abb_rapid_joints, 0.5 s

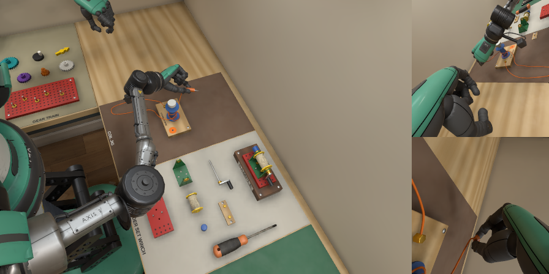R joints 73 -6 -85 72 8 -64 10, 585 179 64, 69 -36 -62, 46 89 -1, 0, tips 16 39 124, 16 59 125, 7 45 63, -10 43 56, -22 42 51. L joints 114 107 -102 102 132 -69 -65, 396 432 170, 14 -22 -97, -57 78 -26, 14, tips 18 -27 106, 17 -67 107, 6 -44 74, -10 -40 66, -22 -40 59. Torso joints 237. Base. Camera 331 -373 785, 27 42 -87, 89 -45 6
T_ROB_R: MoveAbsJ [73.1,-6.2,-85.3,71.6,7.9,-64.3,10.1], vmax, fine, tool0;
T_ROB_R: g_MoveTo 0.0;
T_ROB_R: Set_thumb [15.6,39.5,124.0];
T_ROB_R: Set_index [15.6,59.4,125.1];
T_ROB_R: Set_middle [6.8,45.4,62.9];
T_ROB_R: Set_ring [-10.2,42.9,55.5];
T_ROB_R: Set_little [-21.8,41.5,50.8];
T_ROB_L: MoveAbsJ [113.8,106.8,-102.5,102.1,132.4,-68.5,-65.5], vmax, fine, tool0;
T_ROB_L: g_MoveTo 13.8;
T_ROB_L: Set_thumb [17.7,-26.8,106.2];
T_ROB_L: Set_index [17.3,-67.3,107.4];
T_ROB_L: Set_middle [6.5,-43.8,74.5];
T_ROB_L: Set_ring [-9.8,-40.3,65.9];
T_ROB_L: Set_little [-21.6,-39.5,59.0];
Set_torso [237.4];
Set_base [0.0,0.0,0.0];

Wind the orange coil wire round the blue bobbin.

T_ROB_R: MoveAbsJ [67.2,-9.3,-93.1,87.6,-7.9,-85.1,14.4], vmax, fine, tool0;
T_ROB_R: Set_thumb [18.0,65.0,112.6];
T_ROB_R: Set_index [21.3,32.3,112.4];
T_ROB_R: Set_middle [6.8,45.5,63.0];
T_ROB_R: Set_ring [-10.3,43.1,55.2];
T_ROB_R: Set_little [-21.4,41.5,50.9];
T_ROB_L: Set_thumb [17.2,-26.5,106.9];
T_ROB_L: Set_index [17.2,-67.3,107.3];
T_ROB_L: Set_middle [6.5,-43.9,73.8];
T_ROB_L: Set_ring [-9.8,-40.4,66.4];
T_ROB_L: Set_little [-20.8,-39.6,59.1];
Set_base [0.0,0.1,0.0];
